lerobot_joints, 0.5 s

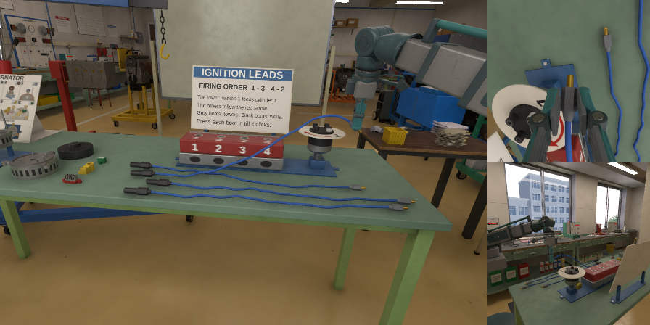R joints 59 105 83 47 -9 -96 -49, 335 -534 203, -5 -21 -98, 18 96 -22, 18. Torso joints 582. Base. Camera 612 288 389, 7 -92 -38, -100 -9 3
{"j1.pos": 58.6, "j2.pos": 105.1, "j3.pos": 82.9, "j4.pos": 47.4, "j5.pos": -8.9, "j6.pos": -96.3, "j7.pos": -49.3, "grip.pos": 19, "t1.pos": 581.5, "forward.pos": 0.0, "left.pos": 0.0, "turn_left.pos": 0.0}

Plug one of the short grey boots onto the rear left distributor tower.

{"j1.pos": 63.1, "j2.pos": 107.5, "j3.pos": 84.7, "j4.pos": 49.8, "j5.pos": 5.5, "j6.pos": -84.0, "j7.pos": -38.1, "grip.pos": 0, "t1.pos": 581.5, "forward.pos": 0.0, "left.pos": 0.0, "turn_left.pos": 0.0}
